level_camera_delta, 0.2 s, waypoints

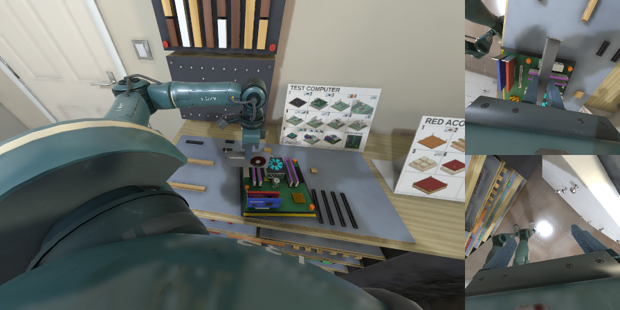R 503 331 -125, 0 100 0, 69 0 -72, 110. L 53 369 382, 0 100 0, 5 0 100, 17. Base. Head 46 44. Camera 548, 0 70 71, 100 0 0

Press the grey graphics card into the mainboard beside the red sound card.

R500500500 L537492464500498500483 B500500500 E499500
